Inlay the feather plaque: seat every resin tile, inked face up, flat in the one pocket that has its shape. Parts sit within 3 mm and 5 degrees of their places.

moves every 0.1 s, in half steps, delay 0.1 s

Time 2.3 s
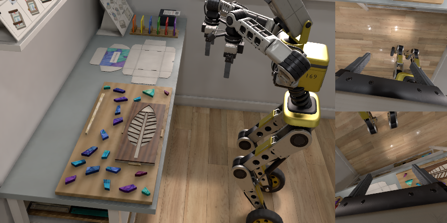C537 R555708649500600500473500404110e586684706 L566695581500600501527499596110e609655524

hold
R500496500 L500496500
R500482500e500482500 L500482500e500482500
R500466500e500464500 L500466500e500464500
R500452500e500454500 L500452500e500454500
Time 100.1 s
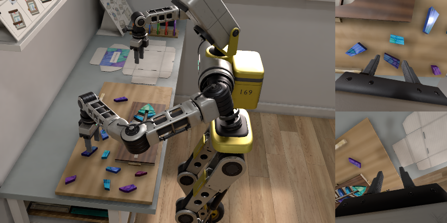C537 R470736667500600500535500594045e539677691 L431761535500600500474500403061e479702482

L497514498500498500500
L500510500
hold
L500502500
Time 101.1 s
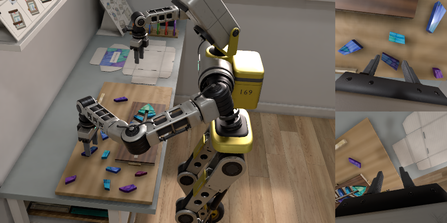C537 R471736667500600500535500594045e539677691 L430766535500600500476500403061e480704483

L500514500
L502510501
L502506501
L500504500
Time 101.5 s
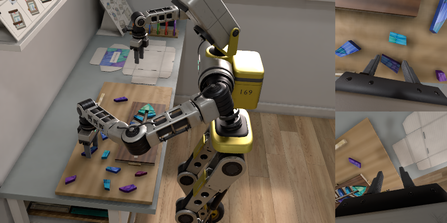C537 R470736667500600500535500594045e539677691 L430768535500600500476500403061e480705483

hold
L500500500502502501491
hold
L500500500500500500500
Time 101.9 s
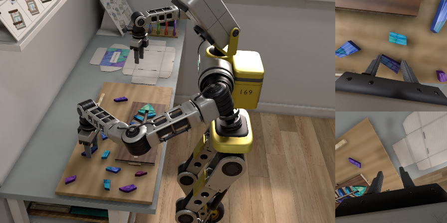C537 R470736667500600500535500594045e539677691 L430768535500600500475500403053e480705482

L500500500498500499497
L500500500500500500500
hold
hold
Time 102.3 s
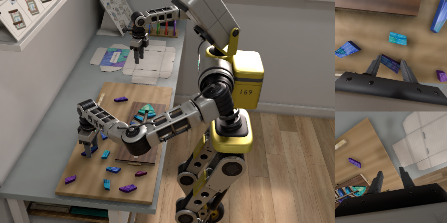C537 R470736667500600500535500594045e539677691 L430768535500600500475500403053e480705483

hold
L500484500
L502466501500502500500
L511458509500512500500
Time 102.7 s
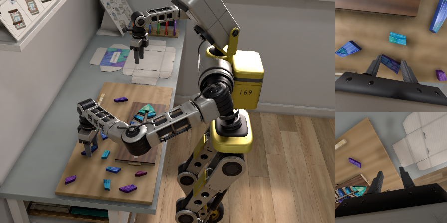C537 R470736667500600500535500594045e539677691 L430765535500600500475500403053e480704482

L524462518500526500500
L543470534500544500500
L559478546500560500500
L571486556500574500500
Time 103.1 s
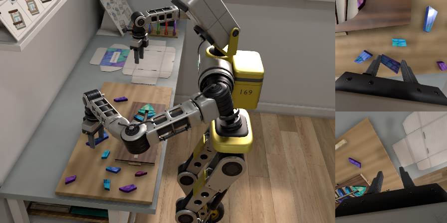C537 R470736667500600500535500594045e539677691 L439758542499600501447500415053e479701481

L579492559498582499500
L581496562499584497500
L581502562501584498500
L576504559501580498500
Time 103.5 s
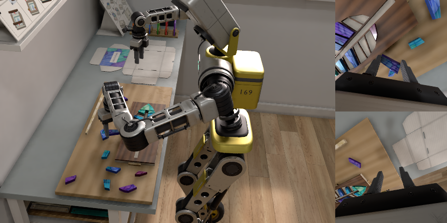C537 R470736667500600500535500594045e539677691 L456757555500600500408500462053e478702485

L570506553501572498500
L558508543500558500500
L544510532500544500500
L528512520501530498500
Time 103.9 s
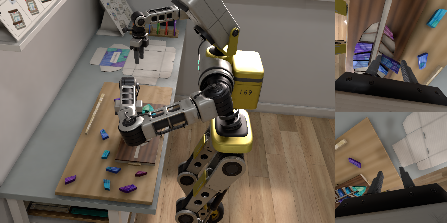C537 R471736667500600500535500594045e539677691 L468759564500600500400500506053e477703492

L516510512501516498500
L507510507
L502508501500502500500
L498506499
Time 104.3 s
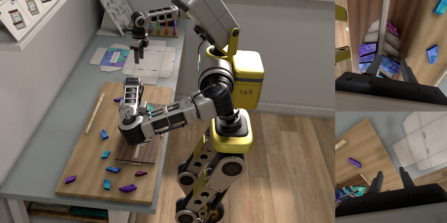C537 R470736667500600500535500594045e539677691 L471761566500600500401500514053e477704493

hold
hold
L500500500
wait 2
L500502500
L502508501
L502512501
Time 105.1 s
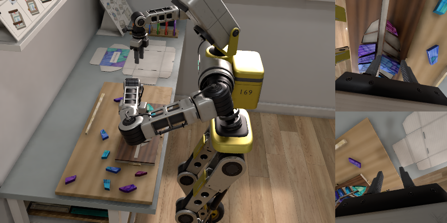C537 R471736667500600500535500594045e539677691 L470762566500600501401500514053e477704493

L502512501
L500510500
L500510500
L500510500
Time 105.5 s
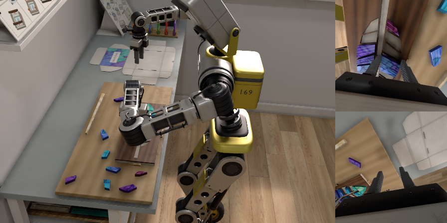C537 R471736667500600500535500594045e539677691 L471764566500600501401500514053e477705494

L500508500
L500504500500500500505
hold
hold
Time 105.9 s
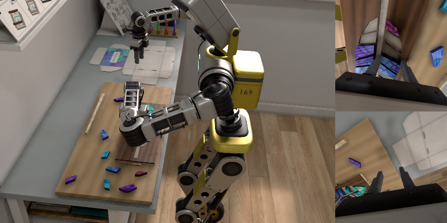C537 R471736667500600500535500594045e539677691 L471765566500600501401500514058e477706494

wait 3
L500488500
L499476497501498498500
L496470491500486500500
L492472479500470500500
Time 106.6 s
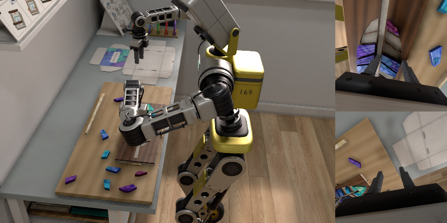C537 R471736667500600500535500594045e539677691 L471762565501600501401501512058e477704492

L487476464500450500500
L483482447500432500494
L480488438500418500500
L479494432500410500500
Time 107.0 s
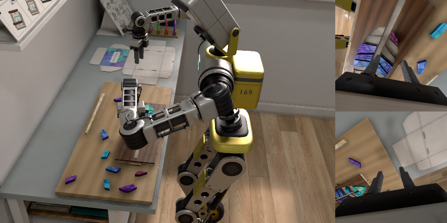C537 R470736667500600500535500594045e539677691 L468758557500600501404501471052e479703483

L478498430498406499500
L478500430498404499500
L478500430499404502500
L478500430499406502500
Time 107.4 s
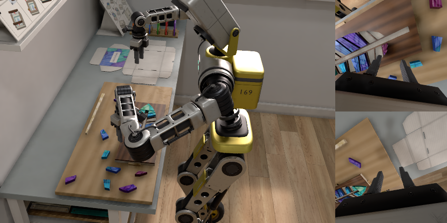C537 R470736667500600500535500594045e539677691 L463757542500600501445501416052e485704471

L476500429500406500500
L476500429500406500500
L478502430498406499500
L480502431498406499500
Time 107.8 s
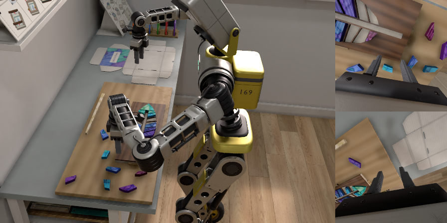C537 R470736667500600500535500594045e539677691 L458757526499600501512501401052e493704461

L480506433500410500500
L479510440500418500500
L483514452500434500500
L488518462498450499500
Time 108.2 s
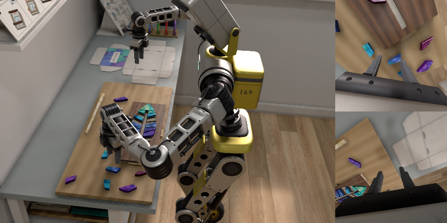C537 R471736667500600500535500594045e539677691 L454759513500600501569500427052e498704455

L493518474497468501500
L495518485499482502500
L499516494500492500500
L499512497
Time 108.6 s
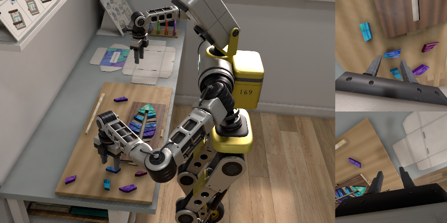C537 R471736667500600500535500594045e539677691 L452763508500600500583500444052e500705454

L500510500
hold
hold
hold
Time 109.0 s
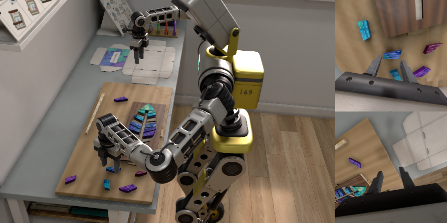C537 R471736667500600500535500594045e539677691 L452764508500600500583500444052e500706454

L500508500
L498516499
L498520499
L500516500
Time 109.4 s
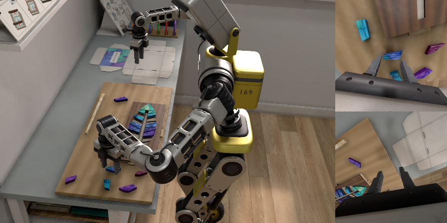C537 R470736667500600500535500594045e539677691 L452767508500600500583500444052e500707454

L500510500
L500506500
hold
hold
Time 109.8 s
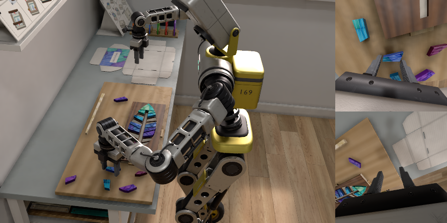C537 R470736667500600500535500594045e539677691 L452768508500600500583500444052e501707454

L500500500500500500491
hold
hold
L500500500500500500497
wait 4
L500484500
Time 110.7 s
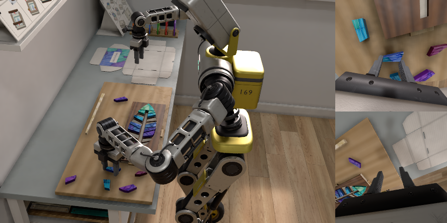C537 R471736667500600500535500594045e539677691 L452769508500600500583500444044e501707454

L501466503500502500500
L507460516499516502500
L517462534500532500500
L528470557501554498500
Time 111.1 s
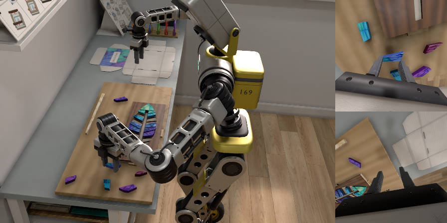C537 R471736667500600500535500594045e539677691 L453762510500600500578500438044e499705455

L537476577500574500500
L547486595500592500500e459498543
L550492604500600500500e453502556
L553496608501604498500
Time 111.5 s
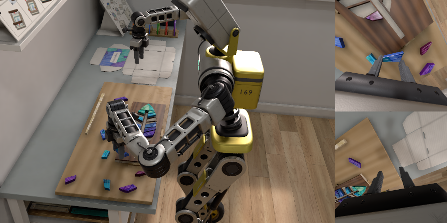C537 R471736667500600500535500594045e539677691 L462758528500600500531500405044e491705463

L553500608501604498500
L553500608500604500500
L554500607500604500500
L554500607500604500500
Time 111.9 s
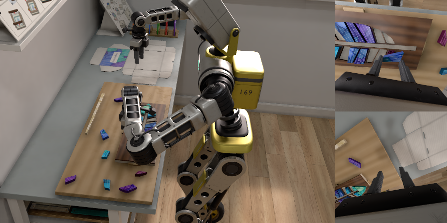C537 R470736667500600500535500594045e539677691 L473757551499600500456500410044e481707482

L552502606501604498500
L548504601501598498500
L546506592500590500500
L538508575500574500500
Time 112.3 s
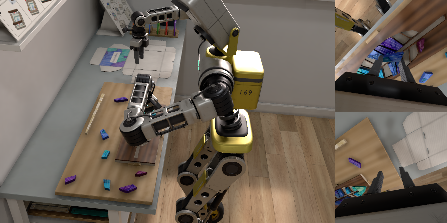C537 R470736667500600500535500594045e539677691 L484758573500600500407500464044e476706503

L528510557501556498500
L517510537501536498500
L510510522502520501500
L504510509502508501500
